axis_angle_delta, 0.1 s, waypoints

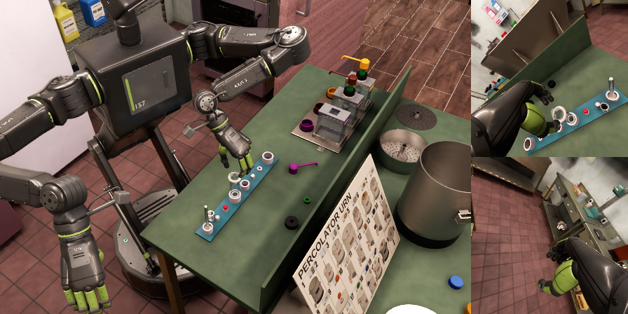R 541 -398 264, 1 0 -100, 93 -37 1, 50, tips 15 14 124, 21 79 125, 4 80 125, -12 80 122, -27 82 109. L 379 84 156, 1 0 -100, -96 -28 -1, 41, tips 15 -19 124, 24 -75 125, 6 -75 125, -10 -40 66, -22 -39 59. Base. Camera 1016 -423 1066, -54 43 -73, 63 78 -1

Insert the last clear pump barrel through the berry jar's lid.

right position: 0.0 0.1 0.0; gripper: 5.1; thumb: 0.0 0.1 0.0; index: 0.0 -0.1 0.0; middle: 0.0 0.0 0.0; ring: 0.0 0.1 0.0; little: 0.0 0.0 0.0
left position: 0.0 -0.1 -0.9; rotation: 0.71 -0.15 0.69 0.5; gripper: 3.8; thumb: 0.0 -0.2 0.0; index: 0.0 0.1 0.0; middle: 0.0 0.1 0.0; ring: 0.0 0.0 0.0; little: 0.1 0.0 0.0
base: -0.1 0.1 0.0
